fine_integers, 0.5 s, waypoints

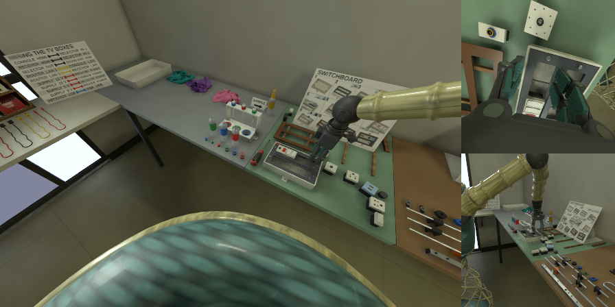R 634 -200 83, 1 0 -100, -96 28 -1, 56. Base. Camera 123 23 602, 60 20 -77, 31 -95 0
63398,-20031,8256,-18845,25021,-115,5561,0,0,0

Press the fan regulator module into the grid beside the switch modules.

62938,-28718,8159,-18380,25473,-64,5560,0,0,3
